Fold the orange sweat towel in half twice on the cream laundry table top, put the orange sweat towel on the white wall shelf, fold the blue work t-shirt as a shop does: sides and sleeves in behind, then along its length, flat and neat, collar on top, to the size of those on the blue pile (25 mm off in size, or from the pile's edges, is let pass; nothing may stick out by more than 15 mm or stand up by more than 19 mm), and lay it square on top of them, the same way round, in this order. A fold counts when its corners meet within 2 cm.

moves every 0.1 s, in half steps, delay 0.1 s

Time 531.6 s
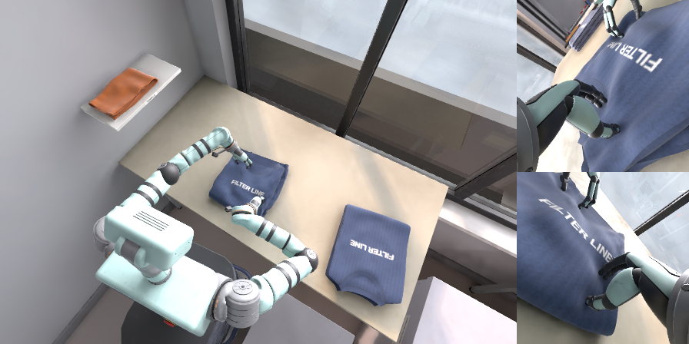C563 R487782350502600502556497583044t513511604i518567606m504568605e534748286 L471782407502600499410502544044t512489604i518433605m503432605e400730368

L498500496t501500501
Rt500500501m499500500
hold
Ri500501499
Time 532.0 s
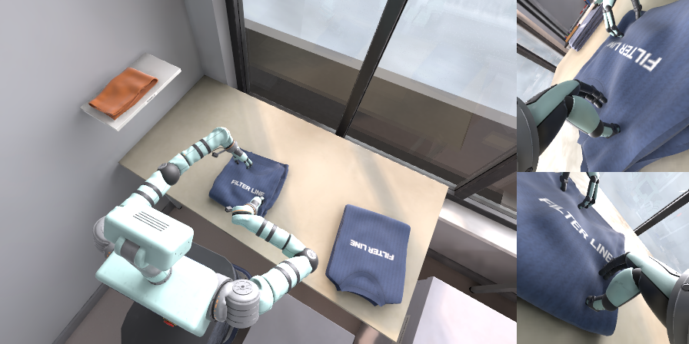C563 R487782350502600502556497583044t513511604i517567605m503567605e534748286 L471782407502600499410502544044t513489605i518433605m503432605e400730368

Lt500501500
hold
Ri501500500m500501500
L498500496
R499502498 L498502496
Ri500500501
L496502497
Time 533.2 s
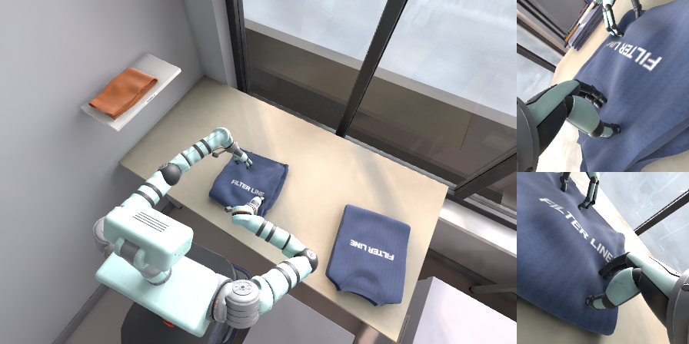C563 R487782350501600502556497583044t513512604i518568606m504568606e534748286 L471783407502600499410502544044t513490604i518433605m503432605e401730368

R512504501500488500500 L484504495499488498500
R515502504500484500500t499499501 L479504495499484498500
R516504505500482500500m499501500 L479504493499482498500t503502501
R519504506500482500500t497500500 L478504491499480498500
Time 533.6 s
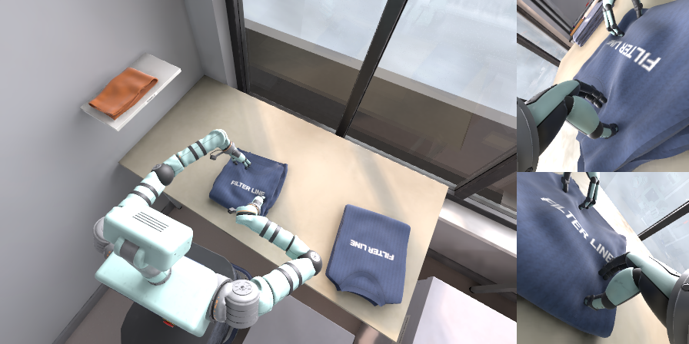C563 R489782351501600502547498588045t515509605i518567606m504567605e537745284 L468783406503600500406503535042t511487603i518433605m503432605e393733370

R520504508500480500500t496501500 L477504489497480499500t503504501
R521504510502478499500t497503500i500497500m500499500 L477506489498478501500t504504501
R521504512502478499500t498508499i500494499m500497499 L479506488500478500500t504505501
R522504513502476499500t499512498i500492499m500496499 L478506487499478498500t504506501
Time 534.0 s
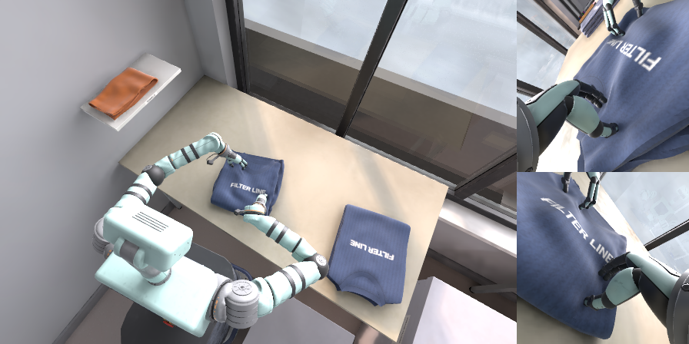C563 R493782353500600502533498594043t514509605i518565605m503565605e541741280 L464783404502600500402502520041t512487604i518433605m503432605e382737371

R523504515502476499500t499510499m500497500 L477506485497476499500
R521502516502476499500m500497501 L476506483497474499500t504506501
R521502519500474500500t498504500 L476506483497474499500
R521504519500474500500t498503500m500498500 L476506483499474498500
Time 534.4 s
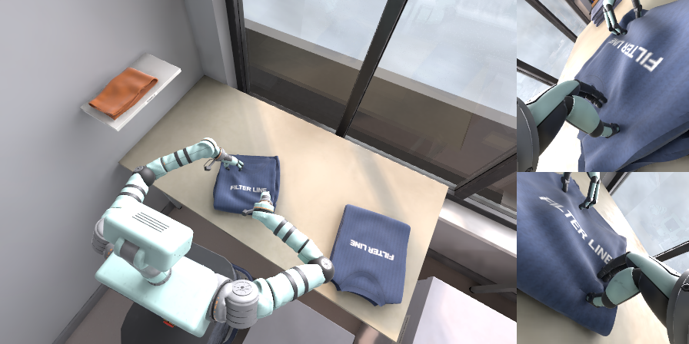C563 R498782356500600502515498599032t515515604i518559605m504561605e545737278 L459783401503600500400503501043t512488605i518433605m503432605e371738370

R521504521502474499500t498502500m500498500 L477506480500474500500
R520504521502474499500 L478506478498474501500t503505500
R518504522502472499500 L479506477499474498500
R519504524502472499500t498502500i500500501 L481506476499472498500t503505500
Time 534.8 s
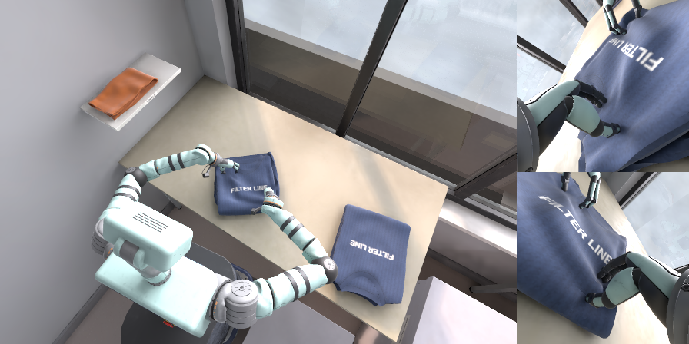C563 R502782361500600502495498600033t515514605i518558605m504560605e547733277 L455783397502600501402503482044t513489605i518433605m503432605e363739370

R517504525502474499500i500501501 L483506475499472498500
R515504526501474502500 L485506474499474498500
R513504527501472502500 L485506474498474501500
R513504527502472499500 L487506473498472501500
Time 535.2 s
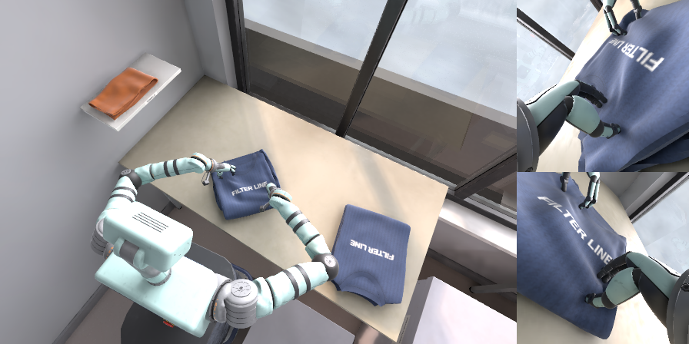C563 R505782366499600501475498597034t515513605i518559605m504560605e547730279 L452783392503600501408503462044t513489605i518433605m503432605e357740368

R512504528502472499500 L488506472500472500500
R510504529502474499500 L490506471500472500500
R507504528502474499500 L490506471499474498500
R507504528502474499500 L492504470499474498500
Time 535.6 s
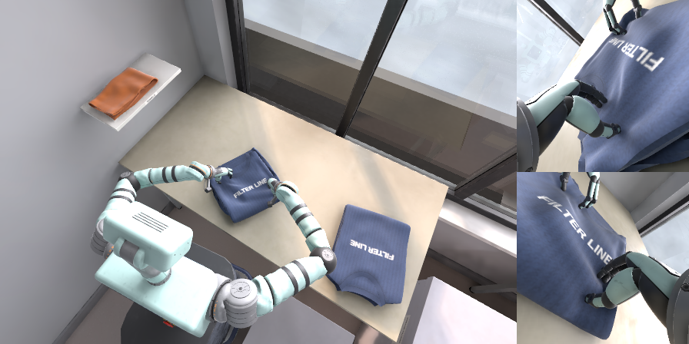C563 R507782372499600502456498590034t515513605i518559605m504560605e545728284 L449783387502600502417503444044t513489604i518433605m503432605e356743366

R504504527501474502500 L493504472500474500500t502504500
R504504525501474502500 L496506473500474500500
R502504526502476499500 L498506474500476500500
R499504525502478499500 L498504474502478499500
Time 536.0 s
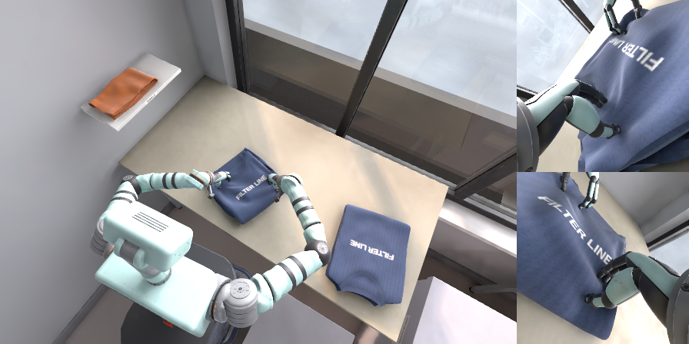C563 R508782379498600501437498578034t515513605i518559605m504560605e541729291 L448783381502600502431503427044t513489604i518433605m503432605e357748364

R499504525502478499500 L498506474502478499500
R498504523503478501500 L499506476500478500500t501504501
R497504521501478502500 L502504477500478500500t501504501
R497504521500480500500 L503506479500480500500
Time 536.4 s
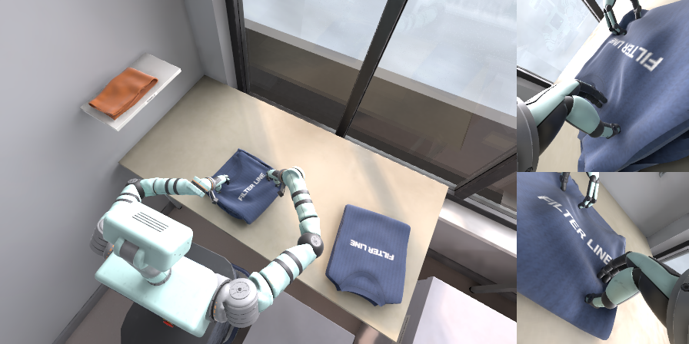C563 R507782383498600501427497568034t515513605i518559605m504560605e537731296 L448783377502600502442503418044t513489605i518433605m503432605e360751362

R496504520502482499500 L503506479500482500500
R495504518502484499500 L503506479500482500500
R495504516500486500500 L503504483500484500500
R496504509500490500500 L503504487
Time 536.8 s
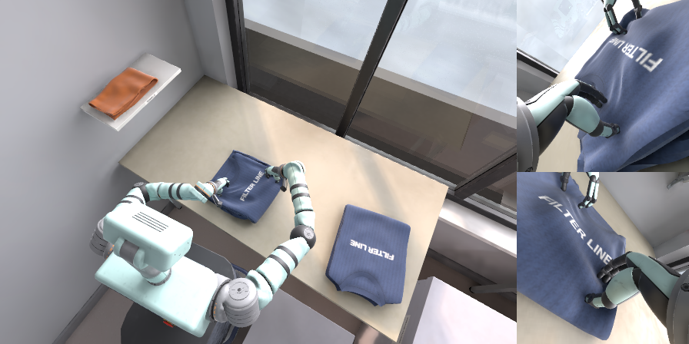C563 R507782388498600501419498558034t515513605i518559605m504560605e531731303 L449783373501600502454502411044t512489605i518433605m503432605e364755359

Lt503504500
hold
hold
hold
R500488500 L499488498
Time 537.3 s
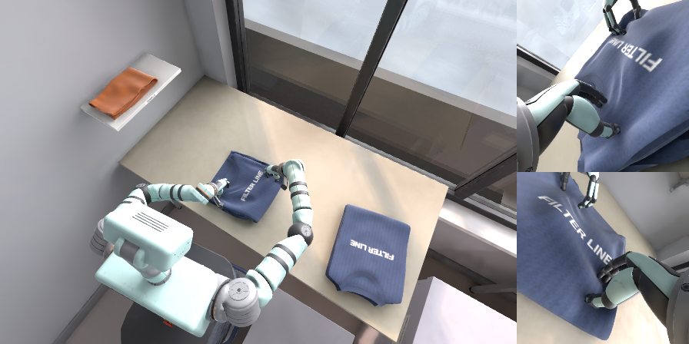C563 R506782388498600501417498556034t515513605i518559605m504560605e529730305 L449783372501600502456502410044t512489605i518433605m503432605e366757358

R499472498 L499472498502500499500
R496464496503504501500i500502500m500501500 L501462502502504499500
R493460490503510501500t499500500i500504500m500504500 L502458504502508499500t499499499
R493460486500514500500t500496500i500508500m500508500 L503460505502512499500t498497499
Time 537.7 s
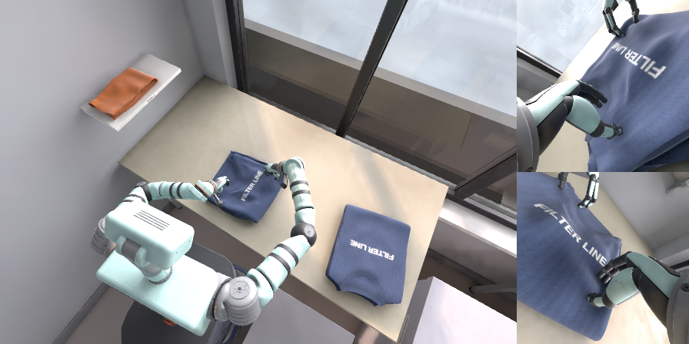C563 R506777388498600502418498558032t513515605i518560606m504560605e531729304 L450777373502600502454503411047t515492605i518433605m503432605e367756360

R492462484500516500500 L506462508500516500500
R491466482500518500500 L508466512500520500500t499498500
R490474480501520502500t500498500 L508472516500522500500
R489484479501522502500 L508484516500522500500
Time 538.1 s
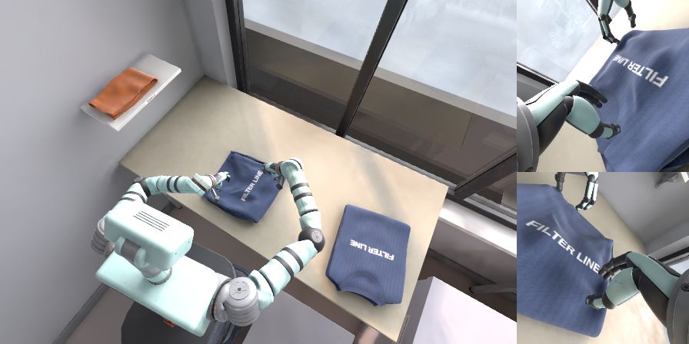C563 R505769385499600502427498568043t513512605i518567606m504567605e537725299 L451769375502600503443503418044t513489604i518433605m503432605e366751363

R489494479498524501500 L508494516500524500500
R489498479498524501500 L508496516500526500500
R487498478500526500500 L509496518500526500500
R488496475500528500500 L510498520502526499500
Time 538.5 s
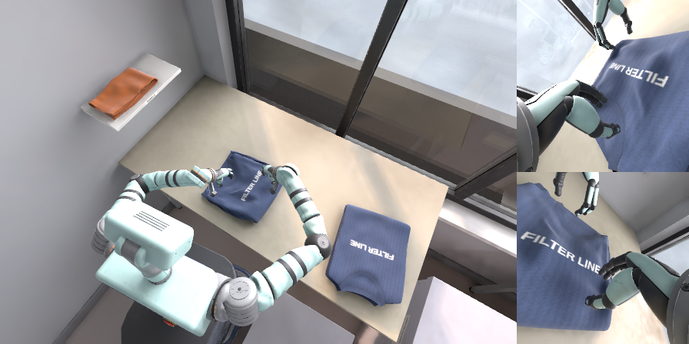C563 R502768381499600502441497581044t513511605i518567606m504567605e541723294 L453768379502600502428503431044t513489604i518433605m503432605e365747365

R488498475500528500500 L512498519501528497500
R488498475500528500500 L511498517499528498500
R487498473500528500500 L510498520500530500500
R485498474500528500500e507490492 L510498520500530500500
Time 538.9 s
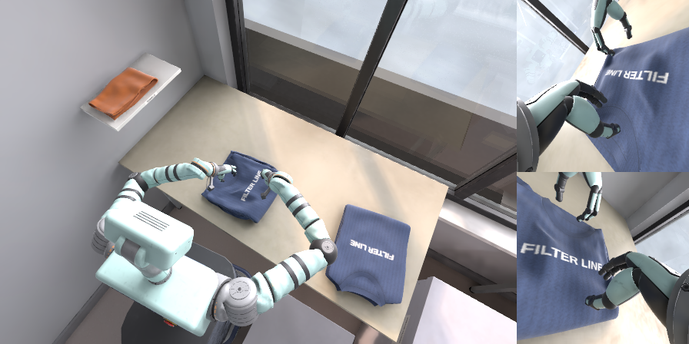C563 R500768375499600503460497592044t513511605i518567606m504568605e545720289 L456768384503600502415503448044t513489604i518433605m503432605e364745366

R485498474498530501500 L512496519500530500500
R487498473498530501500 L512496521501530497500
R488498475500530500500 L511496521501530497500
R485498474500530500500 L510498520500530500500
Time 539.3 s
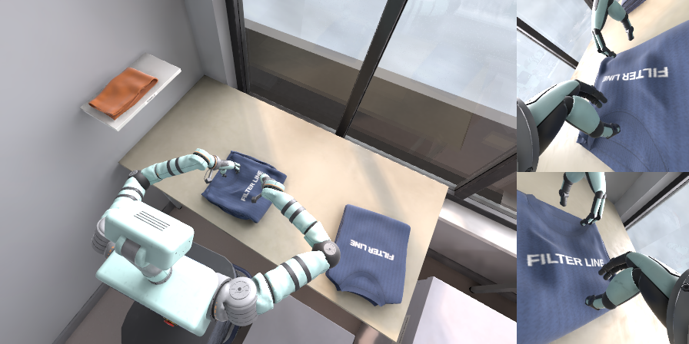C563 R497768370500600503482497598044t513511605i518567606m504568605e546719287 L459768389503600501405504469044t513489604i518433605m503432605e365743368

R485498474500530500500 L512498519500530500500
R486498476500530500500 L512498519500530500500
R486496476500530500500 L512496521502530499500
R488496475500528500500 L510496520502528499500
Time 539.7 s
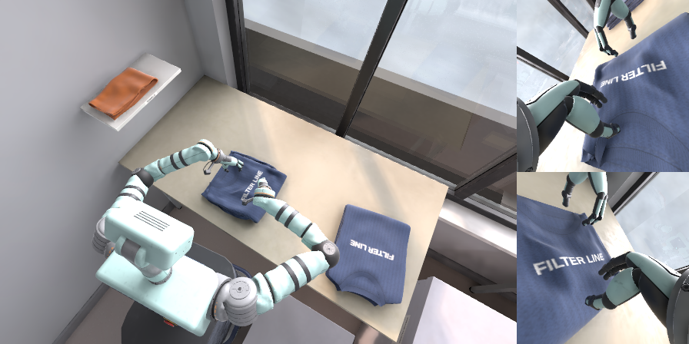C563 R494768365500600503505497600044t513511605i518567606m504568605e546720287 L462768394503600500400503492044t513489604i518433605m503432605e369741369

R488496475500528500500 L510496520500528500500
R486498476500528500500 L509498518500528500500
R487498478499526498500 L511498517502526499500
R489498479499526498500 L511496517502524499500
